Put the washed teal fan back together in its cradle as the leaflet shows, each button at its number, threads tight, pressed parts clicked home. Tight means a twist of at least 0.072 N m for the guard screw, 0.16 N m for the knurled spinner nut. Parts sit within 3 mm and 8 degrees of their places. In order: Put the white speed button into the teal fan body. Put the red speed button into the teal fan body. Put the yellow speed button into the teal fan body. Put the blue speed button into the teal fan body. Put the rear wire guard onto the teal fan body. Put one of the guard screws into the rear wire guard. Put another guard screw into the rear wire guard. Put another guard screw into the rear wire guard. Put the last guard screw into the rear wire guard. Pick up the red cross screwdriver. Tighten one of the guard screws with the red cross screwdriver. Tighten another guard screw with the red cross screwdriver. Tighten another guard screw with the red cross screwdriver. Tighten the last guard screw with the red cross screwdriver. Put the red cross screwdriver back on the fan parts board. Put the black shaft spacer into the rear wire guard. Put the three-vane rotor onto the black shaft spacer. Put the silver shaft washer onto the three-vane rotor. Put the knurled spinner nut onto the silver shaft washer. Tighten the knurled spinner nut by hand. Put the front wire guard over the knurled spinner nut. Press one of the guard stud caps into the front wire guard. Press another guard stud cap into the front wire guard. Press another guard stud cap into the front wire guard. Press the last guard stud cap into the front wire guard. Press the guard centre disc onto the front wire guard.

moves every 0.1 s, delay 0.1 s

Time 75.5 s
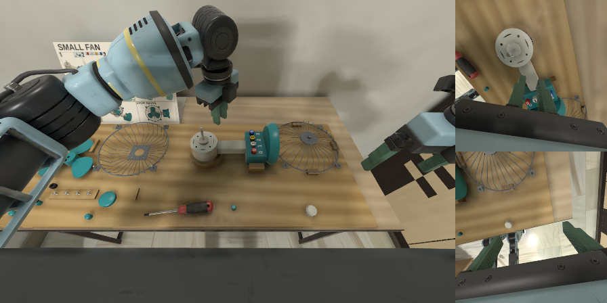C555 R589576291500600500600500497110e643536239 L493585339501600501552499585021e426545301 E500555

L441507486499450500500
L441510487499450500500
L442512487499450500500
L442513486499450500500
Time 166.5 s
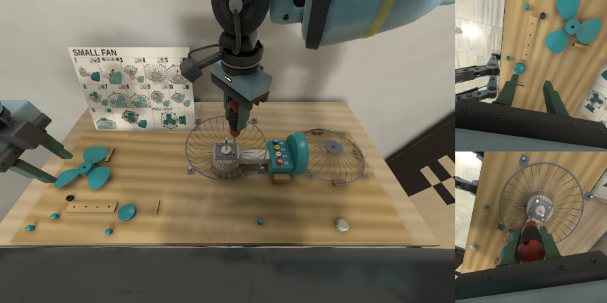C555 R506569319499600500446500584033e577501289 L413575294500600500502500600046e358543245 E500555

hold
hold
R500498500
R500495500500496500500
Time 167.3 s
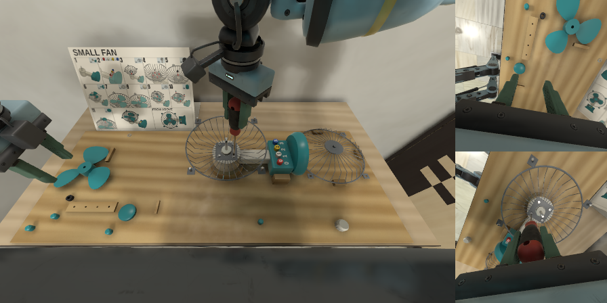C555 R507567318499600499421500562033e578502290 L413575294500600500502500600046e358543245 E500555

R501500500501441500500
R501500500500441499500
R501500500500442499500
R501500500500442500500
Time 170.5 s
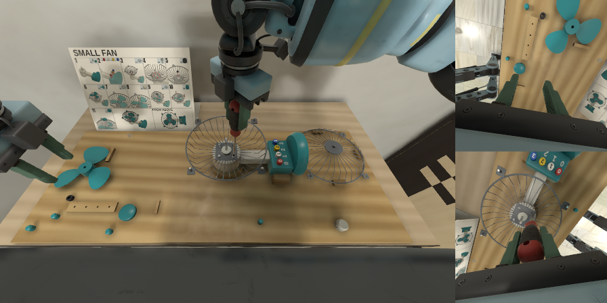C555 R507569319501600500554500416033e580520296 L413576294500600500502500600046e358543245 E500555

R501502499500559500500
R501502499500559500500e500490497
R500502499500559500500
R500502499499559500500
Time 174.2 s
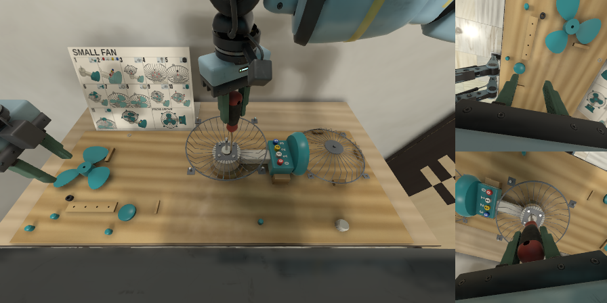C555 R505564318500600499415499447033e577511294 L413575294500600500502500600046e358542245 E500555

R495500501501442500500e493508504
R495501501500442500500e493509504
R495500501500442500500e495508503
R495499501501442500500
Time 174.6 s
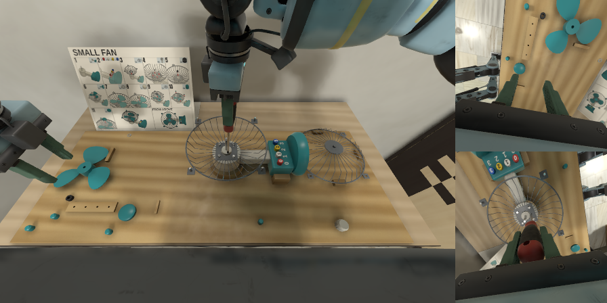C555 R503564319501600499485500401033e575515296 L413575294500600500502500600046e358543245 E500555

R494500500501442500500
R494500501500442500500
R494500501500442500500
R494500500500442500500e494505502
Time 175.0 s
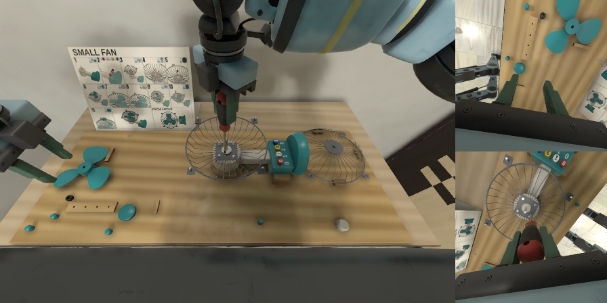C555 R500564319501600500573500431033e573519297 L413575294500600500502500600046e358542245 E500555

R494500500501442500500e495502501
R494500500501441500500
R494500499501442500500
R494499499500442500500
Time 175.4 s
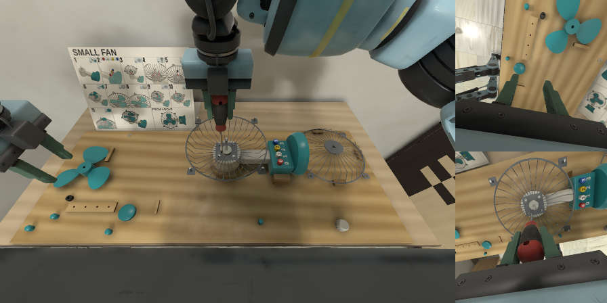C555 R498564319500600501599500511033e570521298 L413575294500600500502500600046e358543245 E500555

R495500499500446499500
R496500500500466499500
R499500500501488500500
hold
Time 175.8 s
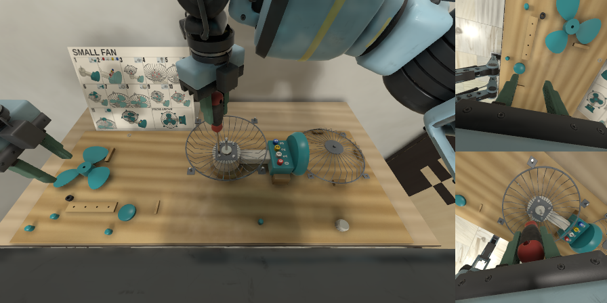C555 R495564319500600501568500573033e568524298 L413575294500600500502500600046e358542245 E500555

R500500500500500500500
hold
hold
R501503500
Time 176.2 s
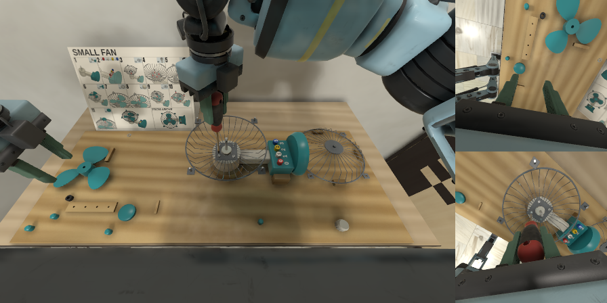C555 R495564319500600501567499575033e568524298 L413575294500600500502500600046e358542245 E500555

R501506500
R500506500
R500505500
R500505500
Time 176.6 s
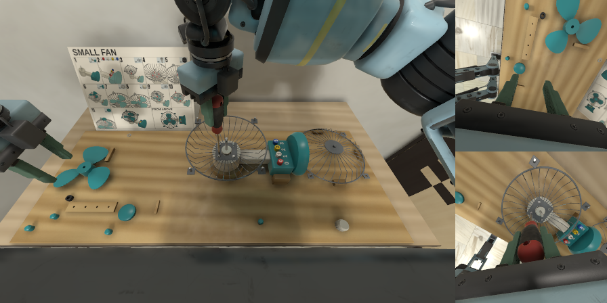C555 R495566319500600501567499575033e568525299 L413575294500600500502500600046e358542245 E500555

R500505500
R500503500
hold
hold
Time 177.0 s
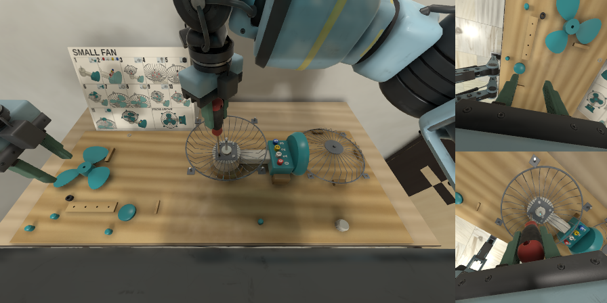C555 R495568319500600501567499575033e568526299 L413575294500600500502500600046e358543245 E500555

R500502501499524500500
R501502501499548501500
R501503501500558500500e501494499
R501503500500559500500
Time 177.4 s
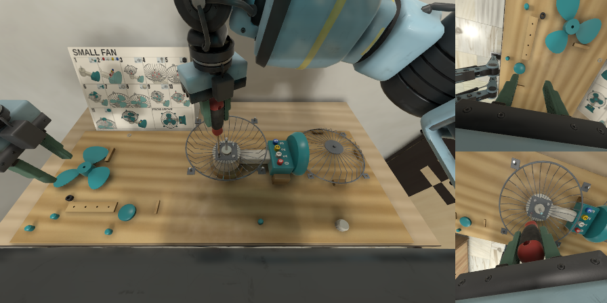C555 R496568319500600501592500539032e569525299 L413575294500600500502500600046e358543245 E500555

R501503500500560500500
R501503500500559500500
R501504500499559500500e502493498
R501504500499559500500
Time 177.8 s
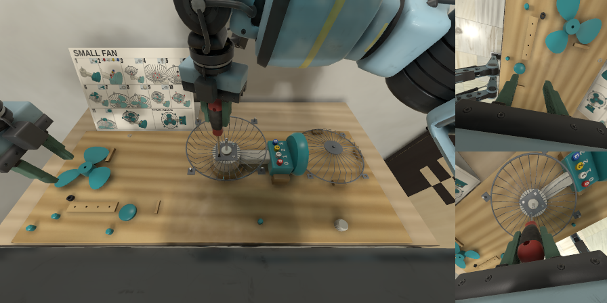C555 R496568319501600501589500455032e569523298 L413576294500600500502500600046e358543245 E500555

R501504500500560500500
R501504499500560500500
R501504499500559500500
R500504499499559500500
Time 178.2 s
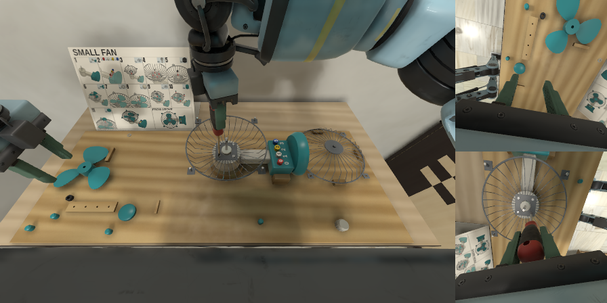C555 R496568319501600500522500402032e569520298 L413575294500600500502500600046e358543245 E500555

R500504499499560500500
R500504499500559500500e500489497
R499504499500560500500
R499504499499559500500
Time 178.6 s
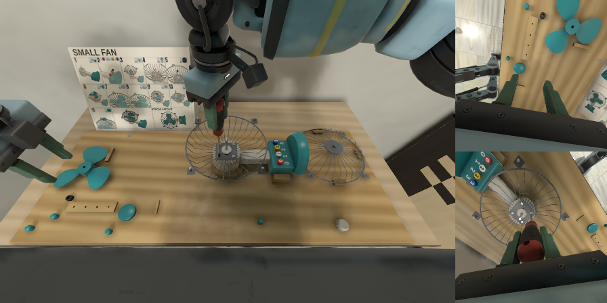C555 R496568319500600500439500420032e570516297 L413575294500600500502500600046e358543245 E500555

R499504499499559500500
R499504499499559500500
R499504500499559500500
R498503500499559500500
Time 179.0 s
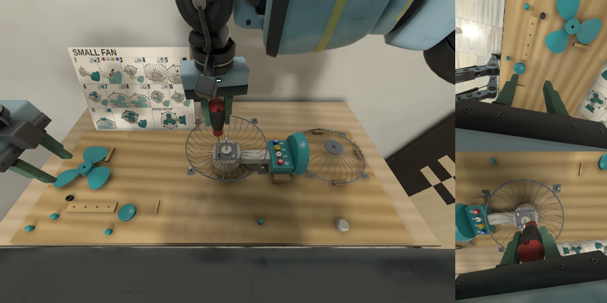C555 R496568318499600499400499495033e569512295 L413575294500600500502500600046e358543245 E500555

R498503500499559500500e496488496
R498503500500555500500
R499503500500535500500
R500503500500514500500
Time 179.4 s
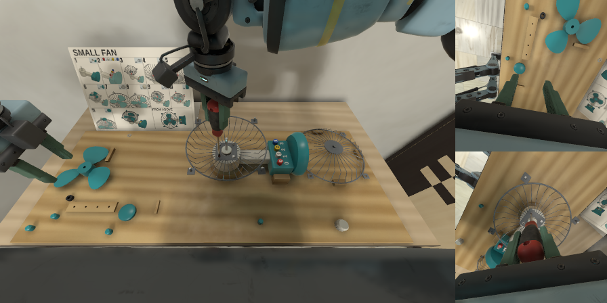C555 R496568319499600500427500569032e568508294 L413575294500600500502500600046e358543245 E500555

R500503500
hold
R500502500
R500499500
R500495500499496500500
R500494500500476500500
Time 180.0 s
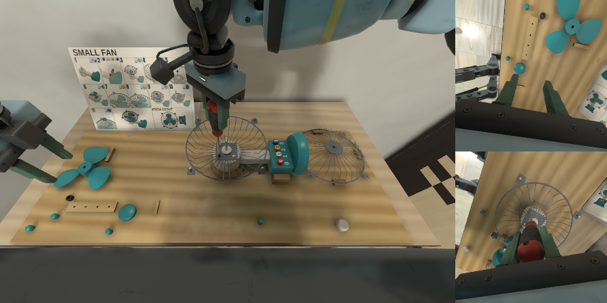C555 R496568318499600500431500573032e568507293 L413575294500600500502500600046e358543245 E500555

R501497500500454500500
R501500500500443500500
R501500500500442500500e501508503
R501500500501441500500
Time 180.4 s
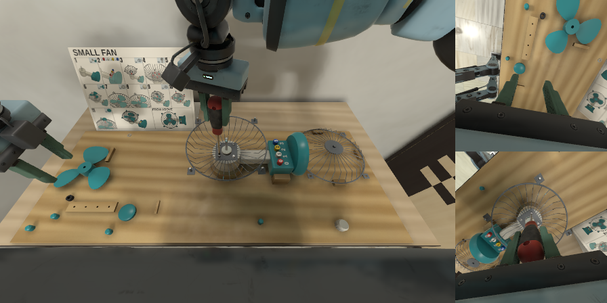C555 R496567318499600499406500535032e569510295 L413575294500600500502500600046e358543245 E500555

R501499500501441500500
R501500500500441500500
R500500501500441500500
R500500501500442500500
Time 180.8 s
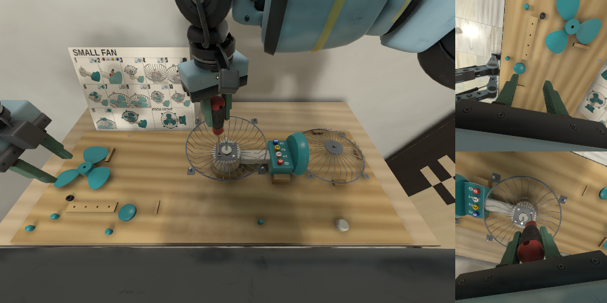C555 R496567318500600499413500451032e569514296 L413575294500600500502500600046e358543245 E500555

R500500501501441500500
R500500501501441500500e500507502
R500500501500442500500
R500500500500441500500
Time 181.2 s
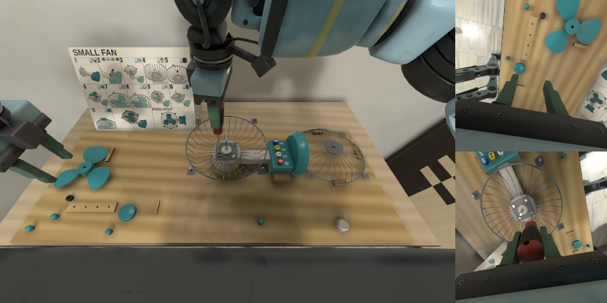C555 R496567319501600500492500400032e569518297 L413575294500600500502500600046e358543245 E500555

R500500501500441500500
R500500501500441500500e499503501
R499500500500441500500
R499500500501441500500
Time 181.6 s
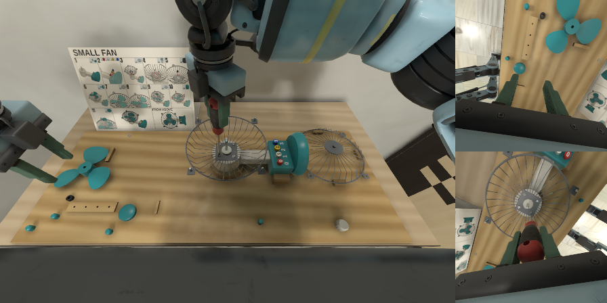C555 R496567319501600500563500423032e569521298 L413575294500600500502500600046e358542245 E500555

R499500500501441500500
R499500500500442500500
R499500500500441500500
R499500499501441500500
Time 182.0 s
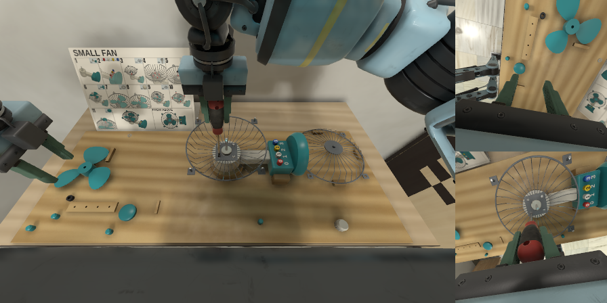C555 R496567319500600501600500510032e569525299 L413576294500600500502500600046e358543245 E500555

R499500499501445500500
R500503500500465499500
R500505500
R500504500500498500500
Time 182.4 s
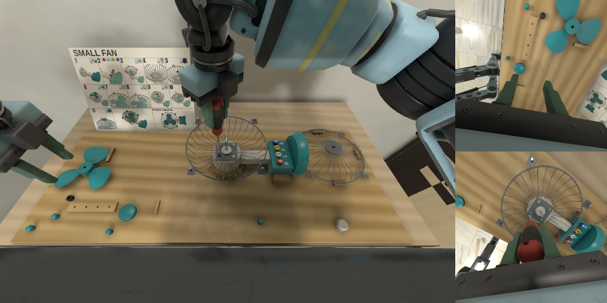C555 R495568319499600501568500574032e568527299 L413576294500600500502500600046e358543245 E500555

hold
hold
hold
R500501500500524500500e500495500
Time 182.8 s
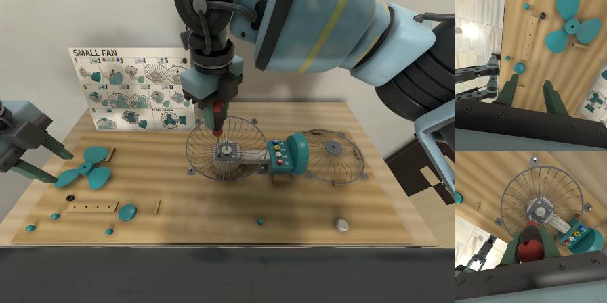C555 R495569319499600501566500575032e569528299 L413576294500600500502500600046e358543245 E500555

R501501500500549500500
R501502500499559500500
R501502501499558500500
R501502500499558500500
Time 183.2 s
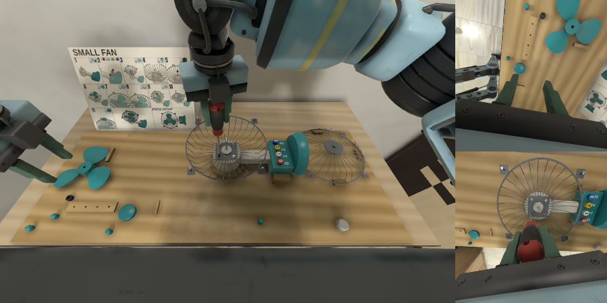C555 R496568319500600501599500517032e569525299 L413575294500600500502500600046e358543245 E500555

R501503500500559500500
R501503500500559500500e502492498
R501503500499559500500
R501503500499559500500
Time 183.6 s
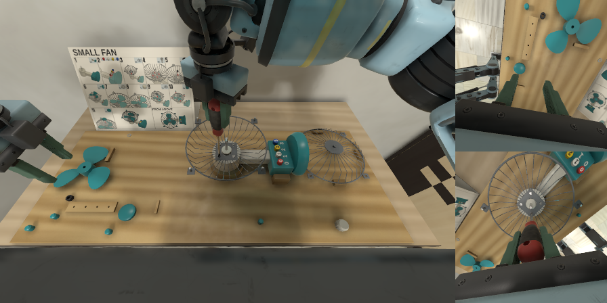C555 R496568319501600501577500436032e569523298 L413575294500600500502500600046e358542245 E500555

R500503499500559500500
R500503499500559500500
R500503499500559500500
R500503499499559500500
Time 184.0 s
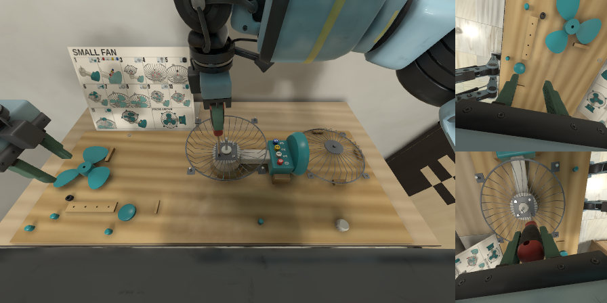C555 R496568319501600500500500400032e569520298 L413575294500600500502500600046e358542245 E500555

R500503499499558500500e499491498
R500503499499559500500
R499503499500559500500
R499503499500559500500
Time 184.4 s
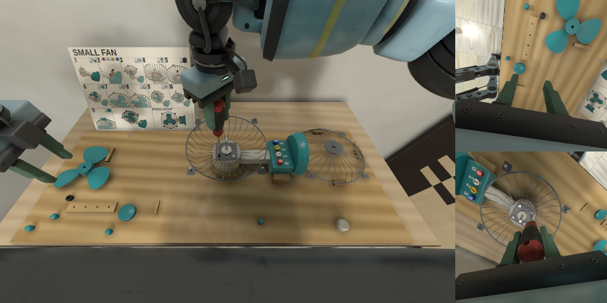C555 R496568319500600499431500428032e570517297 L413575294500600500502500600046e358543245 E500555

R499503500499559500500
R499503500499559500500
R499503500499559500500e499488496
R499503500500559500500
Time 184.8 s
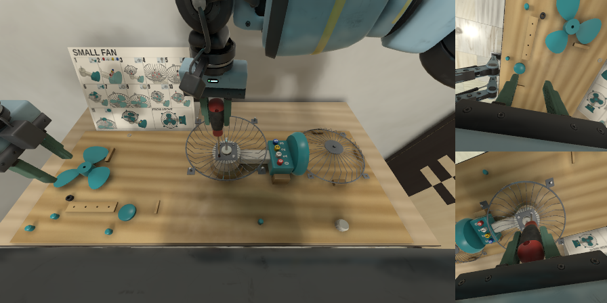C555 R496568318499600499402499518032e569513296 L413575294500600500502500600046e358543245 E500555

R499503500500555500500
R499503500499534499500
R499503500499512499500
R500503500500502500500
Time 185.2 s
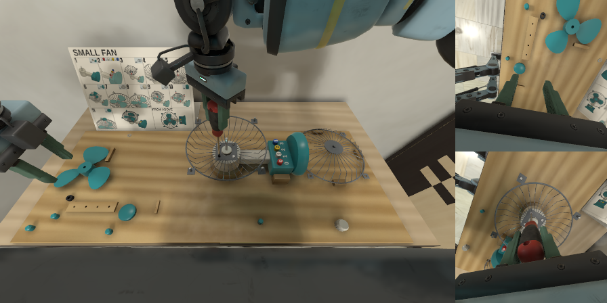C555 R495568319499600500431500572032e569509294 L413575294500600500502500600046e358543245 E500555

hold
hold
R500499500
R500495500500495500500
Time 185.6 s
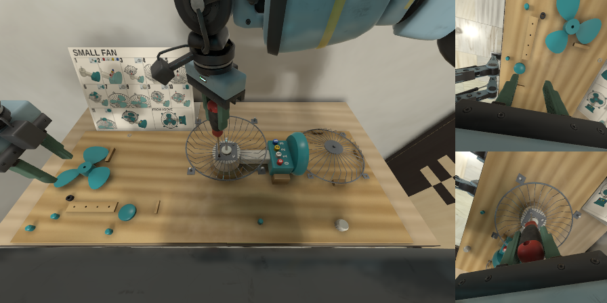C555 R496568318499600500432499573032e569509294 L413575294500600500502500600046e358543245 E500555

R500495500500475500500
R501497500500454500500
R501500500500444500500
R501500500500441500500
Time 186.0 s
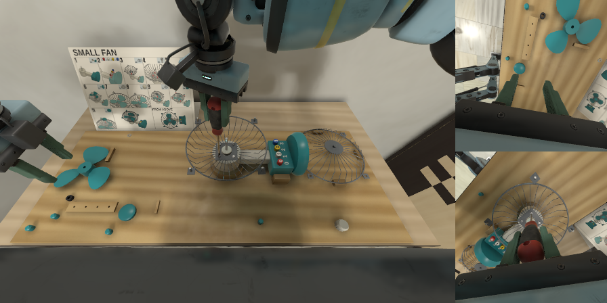C555 R496567318499600499411500545032e569510295 L413575294500600500502500600046e358543245 E500555

R501500500501441499500e499508503
R500499500501441500500
R500500500500441500500
R501500501500441500500
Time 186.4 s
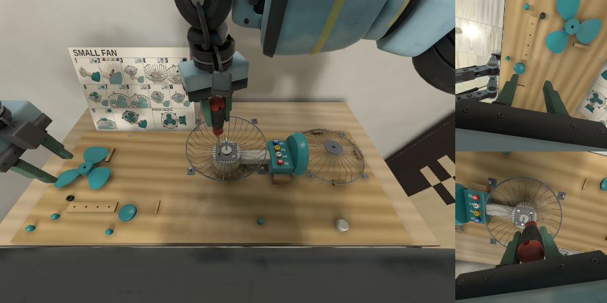C555 R496567318500600499413500451032e569515296 L413575294500600500502500600046e358543245 E500555

R500500501500442500500
R500500501500442500500e499504501
R500500501501441500500
R500499501501441500500
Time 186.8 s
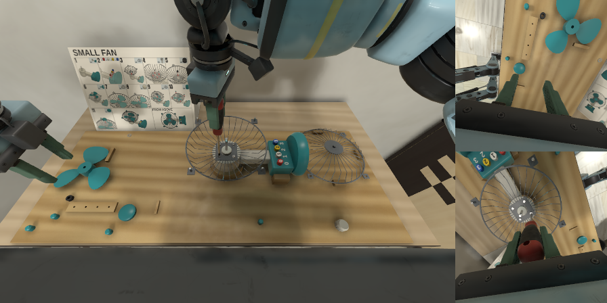C555 R496567319501600499481500402032e569518297 L413575294500600500502500600046e358542245 E500555

R500500500500441500500
R500500500500441500500
R499500500500441500500
R499500501500442500500
